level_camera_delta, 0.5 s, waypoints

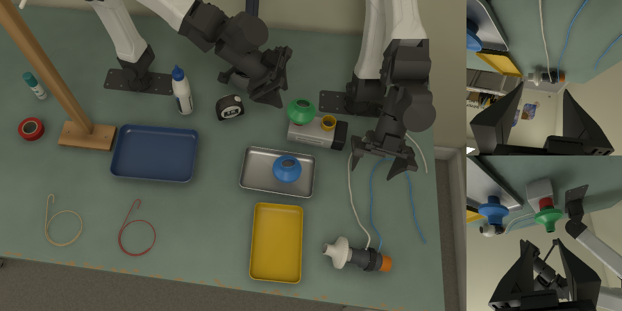R 92 826 536, 79 57 -23, 27 0 96, 48. L 286 859 362, -21 74 -65, 96 1 -29, 75. Camera 982, -2 91 42, 100 2 0

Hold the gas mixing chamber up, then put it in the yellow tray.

R512499510501497498500
